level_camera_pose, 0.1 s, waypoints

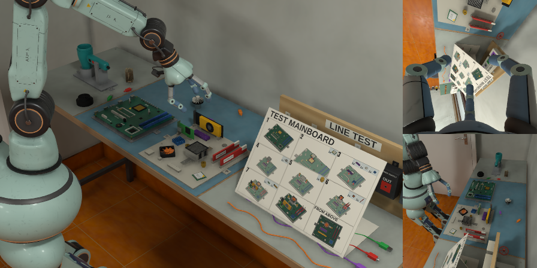R -22 839 1508, 47 88 7, 77 -45 46, 79, tips 0 -48 147, 42 24 147, -41 24 147. Base. Camera 1148, 0 54 84, 100 0 0
R494710627547588507577455546079t500500500i500500500m500500500 B500500500

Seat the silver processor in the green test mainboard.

R494714627546588508577456546080i500500499m500500499
